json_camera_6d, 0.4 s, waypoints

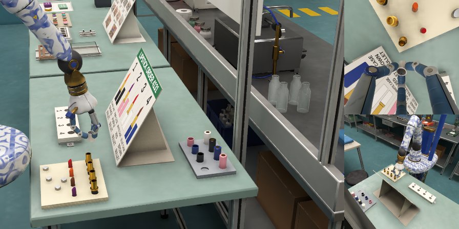R -263 60 1694, 18 87 46, -71 -21 67, 19, tips 0 -17 146, 15 9 146, -16 9 146. Base. Camera 883, 0 -90 -43
{"arm": {"position": [-0.263, 0.060, 1.694], "rotation": [-0.684, 0.445, -0.578, -0.708, -0.212, 0.674], "gripper": 0.019, "thumb": [0.000, -0.017, 0.146], "index": [0.015, 0.009, 0.146], "middle": [-0.016, 0.009, 0.146]}, "base": [0.000, 0.000, 0.000]}

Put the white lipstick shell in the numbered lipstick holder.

{"arm": {"position": [-0.315, 0.018, 1.779], "rotation": [-0.681, 0.434, -0.590, -0.716, -0.221, 0.663], "gripper": 0.004, "thumb": [0.000, -0.008, 0.142], "index": [0.002, 0.003, 0.139], "middle": [-0.003, 0.004, 0.140]}, "base": [0.000, 0.000, 0.000]}
